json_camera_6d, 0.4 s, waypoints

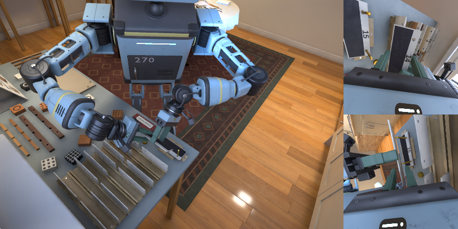R -101 86 814, 67 21 72, -47 87 18, 24. L -57 100 812, -47 87 18, -43 -5 -90, 57. Base. Camera 767, 8 -70 -71
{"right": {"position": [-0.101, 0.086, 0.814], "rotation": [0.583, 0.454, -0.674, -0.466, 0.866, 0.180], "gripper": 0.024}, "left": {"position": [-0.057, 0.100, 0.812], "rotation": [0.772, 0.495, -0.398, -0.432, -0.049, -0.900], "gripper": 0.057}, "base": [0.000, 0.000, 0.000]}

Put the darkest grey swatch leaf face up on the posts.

{"right": {"position": [-0.152, 0.124, 0.765], "rotation": [0.619, 0.394, -0.679, -0.547, 0.837, -0.012], "gripper": 0.024}, "left": {"position": [-0.023, 0.098, 0.841], "rotation": [0.775, 0.495, -0.392, -0.569, 0.277, -0.774], "gripper": 0.051}, "base": [0.000, 0.000, 0.000]}
